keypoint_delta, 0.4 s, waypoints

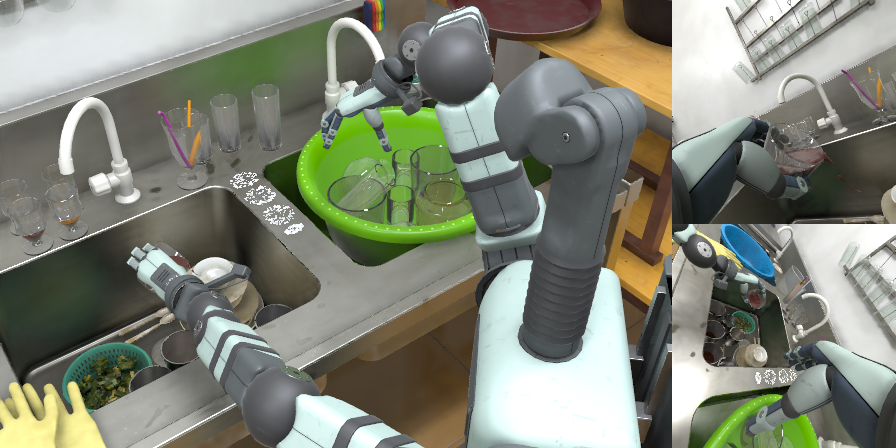R 14 730 1060, 0 100 0, -98 0 18, 81, tips 13 -10 103, 18 89 104, 3 90 105, -11 90 102. L -315 890 946, -25 67 70, 72 61 -32, 51, tips 13 -7 104, 17 -71 105, 3 -70 105, -11 -70 102. Camera 1257, -2 65 76, 100 3 0

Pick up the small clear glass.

R500500500500499500500499499 L525492515437500473478506475t501476497i500513499m500508499r500503500
